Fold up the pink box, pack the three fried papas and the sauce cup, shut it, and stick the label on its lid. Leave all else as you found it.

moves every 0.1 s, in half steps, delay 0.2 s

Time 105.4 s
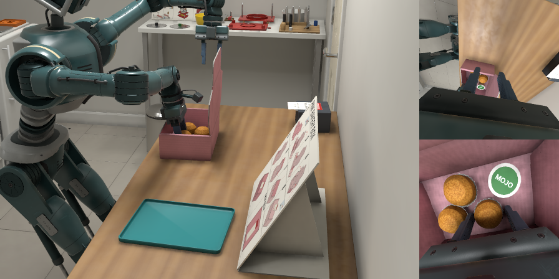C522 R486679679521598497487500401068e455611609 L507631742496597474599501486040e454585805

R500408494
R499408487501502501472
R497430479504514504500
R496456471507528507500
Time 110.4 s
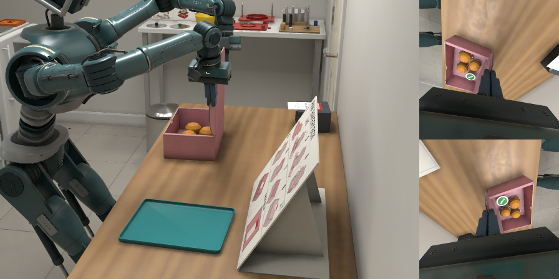C522 R508635642507597524405499531002e441597591 L518635718501597474600501505002e465581785

R508500503500538500500 L507498493500462497500
R507500505500538500500 L507498493500464497500
R507500505499536499500 L509498492499464499500e494480487
R508500506499536499500 L508498491499464499500
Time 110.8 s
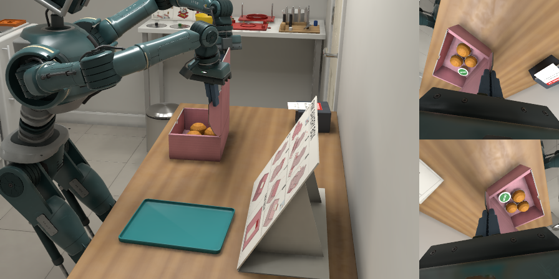C522 R509635642514597521418499557002e440595591 L519635717508597476595500532002e464579785

R508500506500538497500 L508498491500464497500
R509500508500538497500 L508500491499464496500
R509500508500538497500 L506500489499464496500
R508502509500536497500 L508500488499464496500e499490484
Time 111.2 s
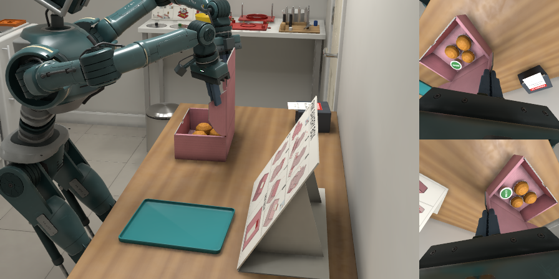C522 R511635644522596515440501580002e440593592 L521635715516596479581500559002e463574781

R509502508500536497500 L509500486499466496500e504498486
R511502509500538497500 L509500486499466496500e504496483
R509502510502538496500 L508500485498464494500e498488480
R509502510500536494500 L508500485496464493500
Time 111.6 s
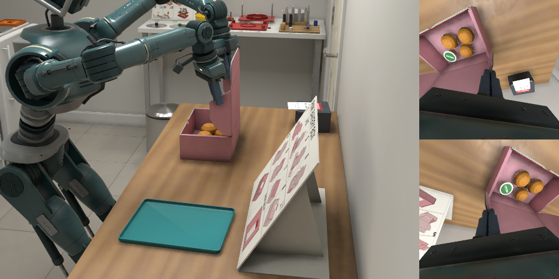C522 R513635645527596509461502592002e441592593 L523635712522596483564499577002e463573778

R509502510500536494500 L506502486496466493500e500492482
R503504513502536493500 L499502487496466493500e501496489
R496504514502536493500 L492502488495464491500
R492504515503534492500 L489502488495464491500e494486487
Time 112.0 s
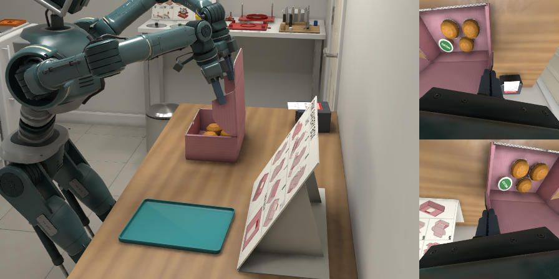C522 R515636647532595501489502599002e442589597 L525635709529595488541498591002e463571774

R491506514503532489500 L487504488495468488500e496494493
R484512512501520480500 L480510496494480478500e490490509
R474518507496506471500 L474516501495494470500e484490525
R468522507495500470500 L471518504496500466500e488496529
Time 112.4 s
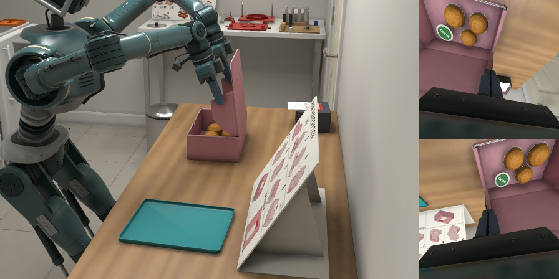C522 R514637650540591493518500598002e442587598 L522637707540592495513500599002e462569773

R470524505496500469500 L471522504495500467500e497506524
R473526505496500469500 L473524503495502467500e504514520
R474528504495498470500 L473526503498502467500e513524515
R477530504495498467500 L476528503496500466500e521534508
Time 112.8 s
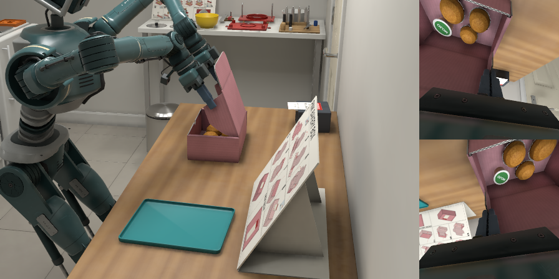C522 R509641652559580489519499598002e438587594 L517640708559580492512501599002e460569777

R479530503496498471500 L480526502495500470520
R487520503498500483500 L486514499497502484500
L489500502499500499533
R499502501 L479482513491500511500
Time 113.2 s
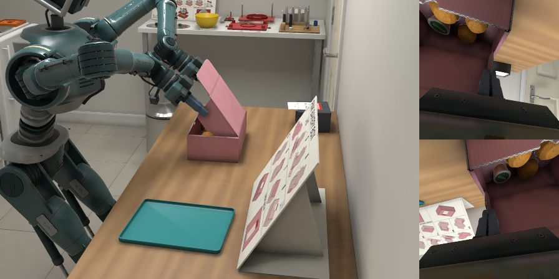C522 R504646652577562487518498598002e438590592 L512646708578562489512502599008e464575779

L470468521482500522500
L479470521476500527500
L492482515474500528500e468512563
L501486516474500528500e471518558
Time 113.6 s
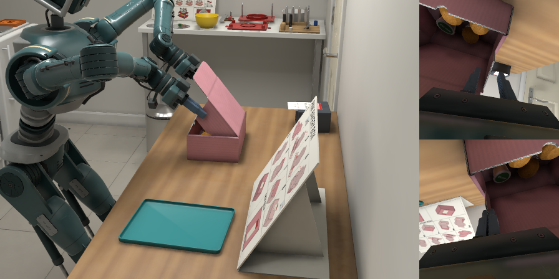C522 R503647653579559486519498598002e439591592 L507642711574565484512511599041e460575787

L505484517476500527500e473522554
L505486517476502527500e476528551
L505484517474502528500e476530545
L503484519474500525500
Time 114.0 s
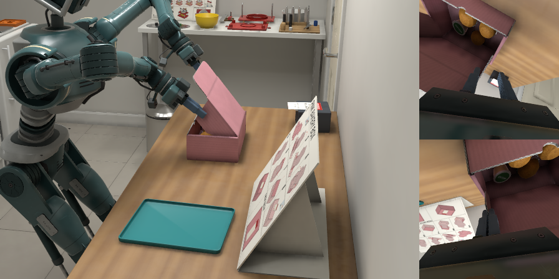C522 R503647653579560486519498598002e439591592 L506638714559575470508532594041e454579800

L505484517474500525500
L505484514476500527500
L503484513476500527500
L501488507476500527500
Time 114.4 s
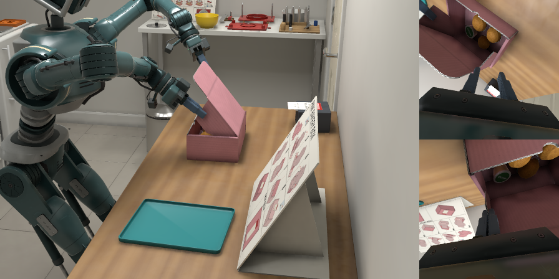C522 R503647653579560486518498598002e439591592 L507635718543578454501551586041e449586809

L501490501474500528500
L500490497474500528500
L497492497476500527500
L497492497476500527500
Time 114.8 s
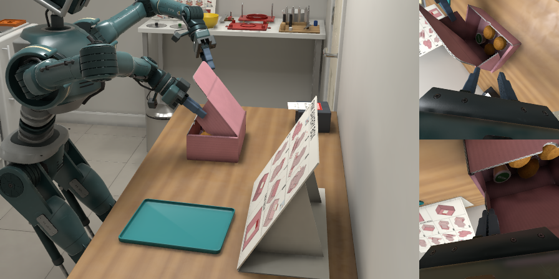C522 R503647653579560486519498598002e439591592 L507632720527575439489565575041e448592813

L499492496476502527500
L500492494476502527500
L500492494476500527500
L498492494476500527500
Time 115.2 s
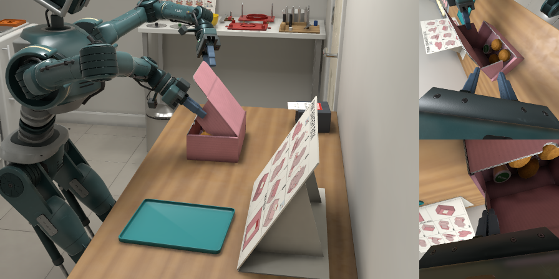C522 R503647653579560486519498598002e439591592 L507630719510564424473575560041e450599814

L499490493473500527500e506516500
L499490493473500527500
L499490493476500527500
L499492493476500527500
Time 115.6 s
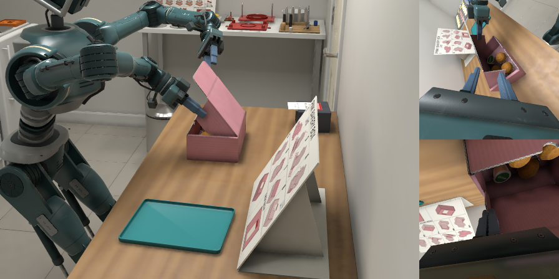C522 R503647653579560486518498598002e439591592 L507628718500551414459578547041e451602814

L499492493476502527500
L499490493476502527500
L498490489474500525500
L497492476474500525500
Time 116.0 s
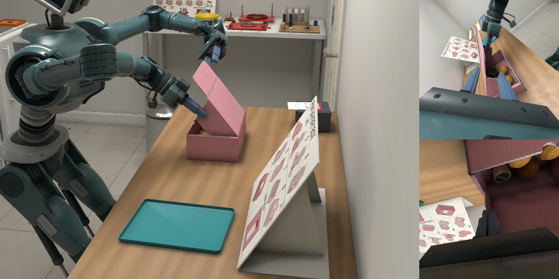C522 R503647653579560486519498598002e439591592 L507625717490533406444576532041e453607814

L498494462476500527500
L496496450477500526500
L492498449479500521500
L493500468486500515500
